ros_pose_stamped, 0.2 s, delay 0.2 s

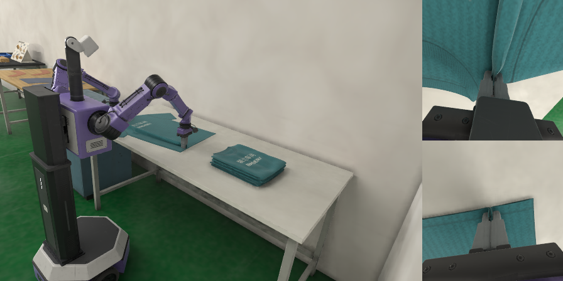R 536 -288 15, 0 0 -100, -99 -15 0, 4. L 449 322 15, 1 0 -100, -99 -14 -1, 6. Base. Camera -569 -1343 696, 73 56 -38, 64 -77 9
right_pose: {position: {x: 0.5359, y: -0.2879, z: 0.0149}, orientation: {x: 0.758, y: -0.652, z: 0.002, w: 0.001}}
right_gripper: {position: 0.0044}
left_pose: {position: {x: 0.4490, y: 0.3221, z: 0.0147}, orientation: {x: -0.754, y: 0.657, z: -0.002, w: 0.002}}
left_gripper: {position: 0.0062}
base: {forward: 0.0000, left: 0.0000, turn_left: 0.000}

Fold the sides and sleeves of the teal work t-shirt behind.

right_pose: {position: {x: 0.5368, y: -0.2880, z: 0.0558}, orientation: {x: 0.758, y: -0.652, z: 0.001, w: 0.002}}
right_gripper: {position: 0.0000}
left_pose: {position: {x: 0.4494, y: 0.3225, z: 0.0555}, orientation: {x: -0.754, y: 0.657, z: -0.001, w: 0.001}}
left_gripper: {position: 0.0066}
